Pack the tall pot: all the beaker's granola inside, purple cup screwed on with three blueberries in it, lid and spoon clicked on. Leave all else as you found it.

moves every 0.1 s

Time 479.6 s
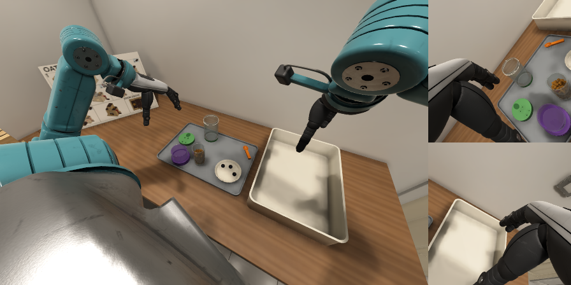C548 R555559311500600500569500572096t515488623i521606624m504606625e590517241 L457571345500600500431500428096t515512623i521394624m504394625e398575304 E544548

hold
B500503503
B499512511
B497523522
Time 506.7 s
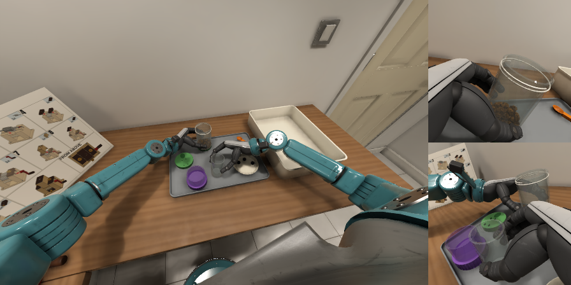C548 R502614326436553444434500575042t516516624i521573625m504573625e601590286 L486617361587547517519500402059t515492624i521418625m504417625e422576265 E476547

R500502500
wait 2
Rt500507499i500495499m500497499
Rt499500500i499500500m500499500
Rt500499500i500501500m500501500
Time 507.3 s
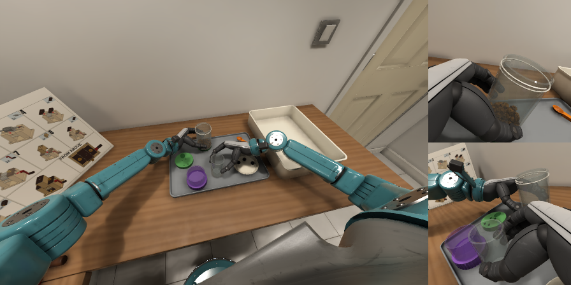C548 R502614326436553444434500575043t516515624i521573625m504573625e601590286 L486617361587547517519500402059t515492624i521418625m504417625e422576265 E476547

Rt500499500i500502500m500502500
Rt500499500i500502500m500503500
Rt500498500i500503500m500503500
Rt500492500i500509500m500510500
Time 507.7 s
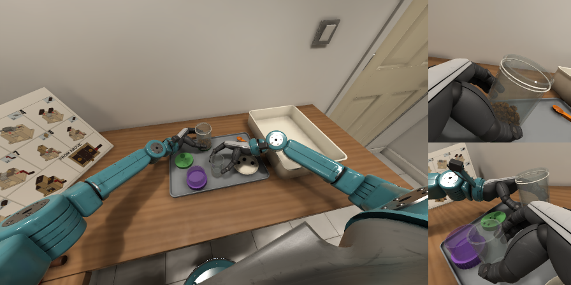C548 R502614326436554444434500575049t516513624i521577625m504577626e601590286 L486617361587547517519500402059t515492624i521418625m504417625e422576265 E476547

Rt499493500i500509500
Rt499497500
hold
hold
hold
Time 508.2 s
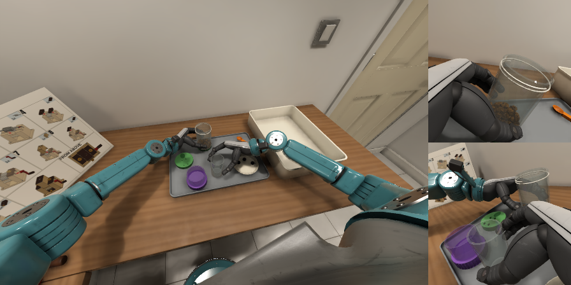C548 R502614326436553444434500575062t515508624i521585625m504585626e601590286 L486617361587547517519500402059t515492624i521418625m504417625e422576265 E476547

R505499505t500495500i500505500m500505500
R516497514t500494500i500507500m500507500
R520489518501500500500t500496500i500504500m500504500
R516478515503498499500t500493500i500506500m500506500
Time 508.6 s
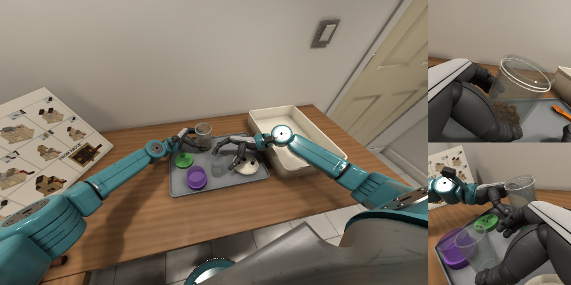C548 R508611332437554445434499575073t515503624i521591626m504591626e602588287 L486617361587547517519500402059t515492624i521418625m504417625e422576265 E476547

R505465507506496497500t500491500i500508500m500508500e508479516
R492451497508494495500t500493500
R482442489510492494500
R479439487511492495500
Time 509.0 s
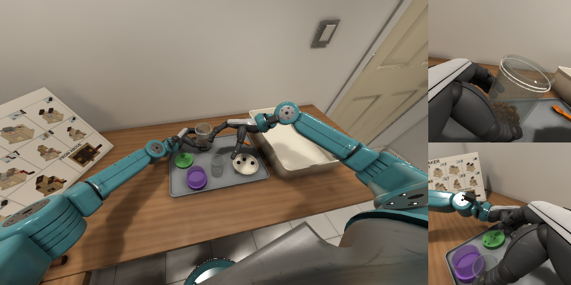C548 R504591330446565447427495568089t515495624i521599625m504598626e604579295 L486617361587547517519500402059t515492624i521418625m504417625e422576265 E476547

R478441487513490494500
R476445484516487491500
R474455483520484489500
R474469484523482488500
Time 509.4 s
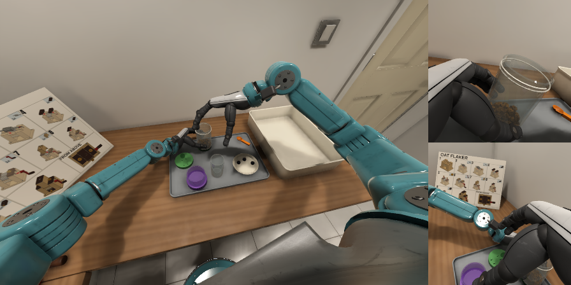C548 R495571324466584457414491550089t515495624i521599625m504599626e594571310 L486617361587547517519500402059t515492624i521418625m504417625e422576265 E476547

R475483484525481488500
R476493484525481488500
R477505484525481487500
R478520485524481487500
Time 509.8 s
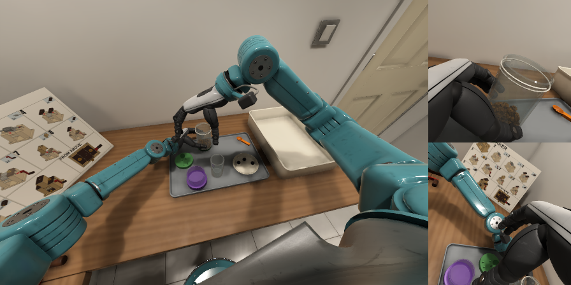C548 R486571318492599486402495521089t515495624i521599625m504599626e576565322 L486617361587547517519500402059t515492624i521418625m504417625e422576265 E476547

R483536488519485490500
R490551493511491494500
R497560496505496498500
R499562499
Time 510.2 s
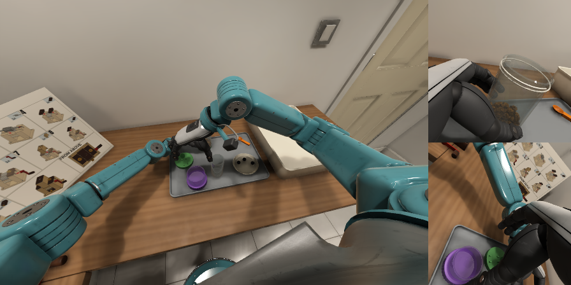C548 R483592316501600500400501509089t515495624i521599625m504599626e571571320 L486617361587547517519500402059t515492624i521418625m504417625e422576265 E476547

R500554500
R500541500
R501526500
R501511500
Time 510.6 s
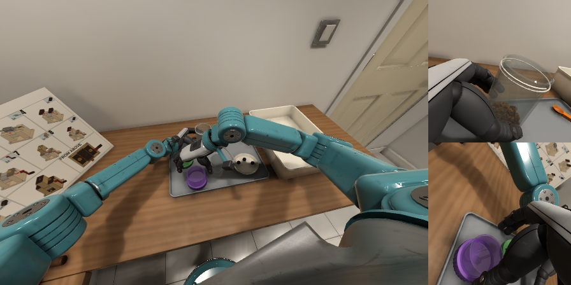C548 R483608316500600500400500509089t515495624i521599625m504599626e576579314 L486617361587547517519500402059t515492624i521418625m504417625e422576265 E476547

hold
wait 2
R500500500
R499506500
R499518500
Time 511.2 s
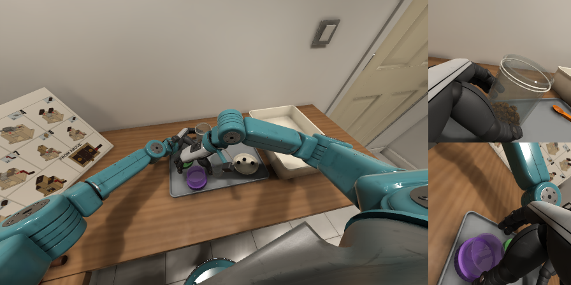C548 R482610316500600500400500509089t515495624i521599625m504599626e576580314 L486617361587547517519500402059t515492624i521418625m504417625e422576265 E476547

R499527499
R500530499
R500525500t500506500i500495500m500495500
R500518500t500511500i500489500m500489500
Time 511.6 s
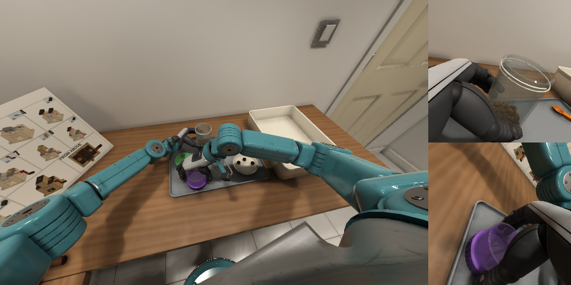C548 R482621316500600500400500509082t515498625i521595626m504596626e577584310 L486617361587547517519500402059t515492624i521418625m504417625e422576265 E476547

R500511500t500511500i500489500m500489500
Rt500511500i500489500m500488500
Rt500501500i500501500m500500499
Rt501511500i500495500m500498499
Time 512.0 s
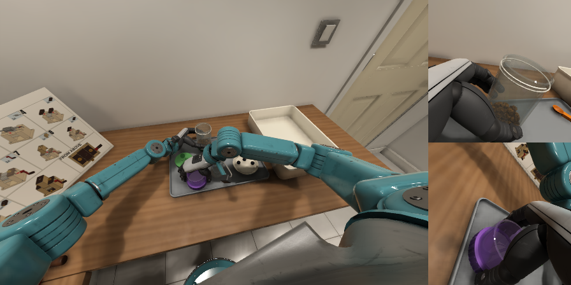C548 R482622316500600500400500509071t515503624i521589625m504589625e577585310 L486617361587547517519500402059t515492624i521418625m504417625e422576265 E476547

Rt501523499i500488500m500495499
Rt501530497i500482499m500491499
Ri499482499m501490499
Rt502529497i499480499m501488499
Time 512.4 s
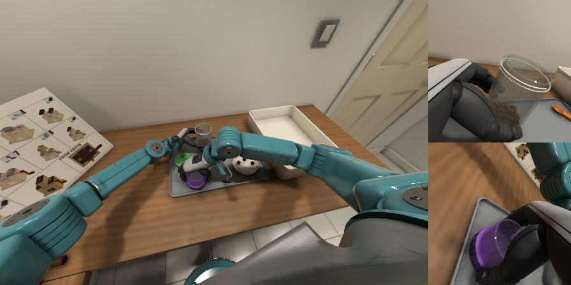C548 R482623316500600500400500509068t515506624i521588625m504588625e577585310 L486617361587547517519500402059t515492624i521418625m504417625e422576265 E476547

hold
hold
R500487500
R500472500500499500500
R500458501500497500500
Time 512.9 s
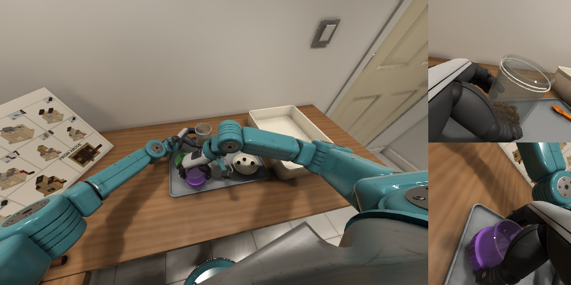C548 R482615316500600500400500508068t515505624i521588626m504588625e577583311 L486617361587547517519500402059t515492624i521418625m504417625e422576265 E476547

R500450500500496500500
R499443500500495500500
R499441500500494500500
R500440500500493500500
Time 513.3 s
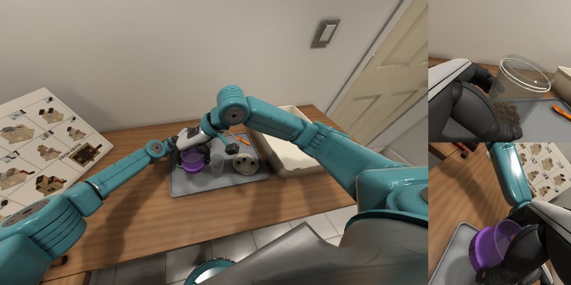C548 R482591316500600500400500500068t515505624i521588626m504588625e573574319 L486617361587547517519500402059t515492624i521418625m504417625e422576265 E476547

R500441503500493500500
R501445514500493500500
R503453526500492500500
R505472541500492500500
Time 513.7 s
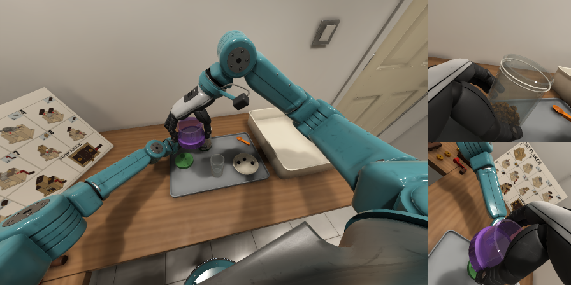C548 R483570323500600501401500489068t515505624i522588626m504588625e567562325 L486617361587547517519500402059t515492624i521418625m504417625e422576265 E476547

R506493553500493500500
R506512557500493500500
R506524554500493500500
R505532549500494499500
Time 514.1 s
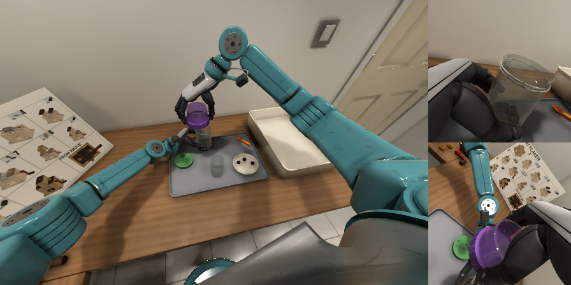C548 R485575346499600499402499479068t515505624i522588626m504588625e564560326 L486617361587547517519500402059t515492624i521418625m504417625e422576265 E476547

R505536545501495499500
R504533535501495500500
R503528525501497500500
R501523514
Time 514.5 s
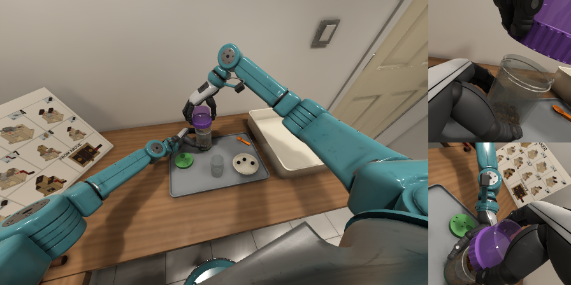C548 R487588360500600499404500473068t515505624i521588626m504588625e560562326 L486617361587547517519500402059t515492624i521418625m504417625e422576265 E476547

R500519505
R500511501
R500504500
R500500500501500500500
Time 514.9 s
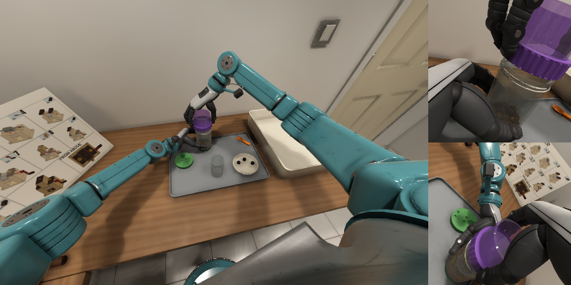C548 R487592360500600500404500473068t515505624i522588626m504588625e559563325 L486617361587547517519500402059t515492624i521418625m504417625e422576265 E476547

hold
hold
R500501500
R501502499
R502504499
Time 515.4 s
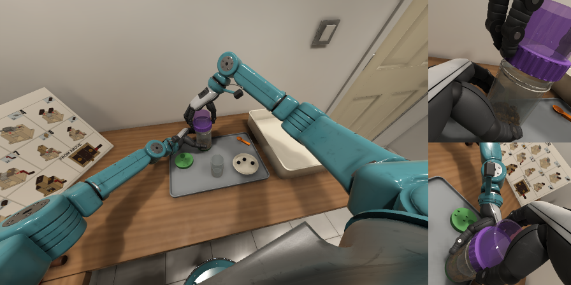C548 R487592360500600501404500473068t515505624i522588626m504588625e560564325 L486617361587547517519500402059t515492624i521418625m504417625e422576265 E476547

R501505500
R501505500
R500505499t503530496 Lt501469495
R500505499
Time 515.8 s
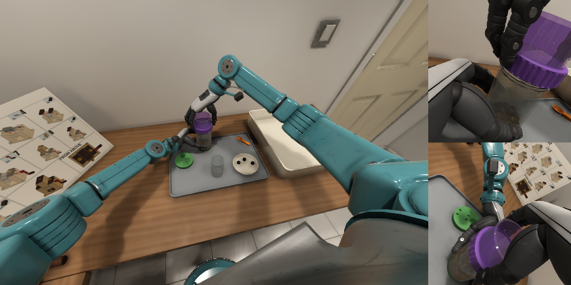C548 R487594360500600501404500473068t515505624i522588626m504588625e560565324 L486617361587547517519500402059t515492624i521418625m504417625e422576265 E476547

R500505500
R500505500
hold
R500501500
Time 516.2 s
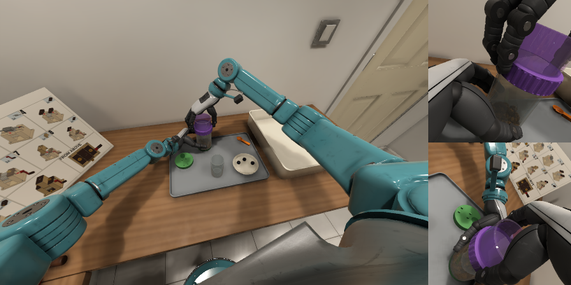C548 R487596360500600501404500473068t516506624i521588626m504588625e561566324 L486617361587547517519500402059t515492624i521418625m504417625e422576265 E476547

hold
hold
R500500500500506500500
R500501500500517500500
R500501500500531500500
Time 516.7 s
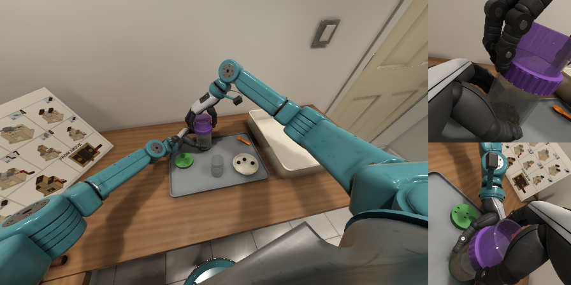C548 R487596360500600501401500484068t516506624i522588626m504588625e563567323 L486617361587547517519500402059t515492624i521418625m504417625e422576265 E476547

R500502500499543500500
R500502500499550500500t501529497
R500502499500552500500
R499502500500552500500
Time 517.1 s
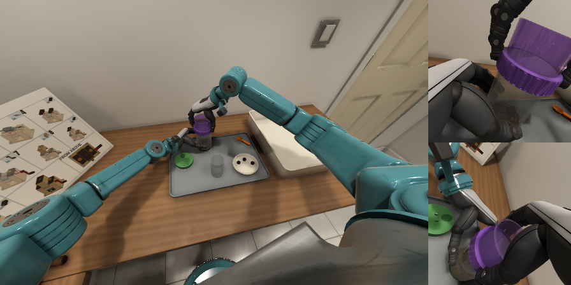C548 R487596360500600500413500549068t516506624i522588626m504588625e570570321 L486617361587547516519500402059t515492624i521418626m504417625e422576265 E476547

R499502500500553500500
R499501501500553500500
R500502501500553500500
R500502501500553499500
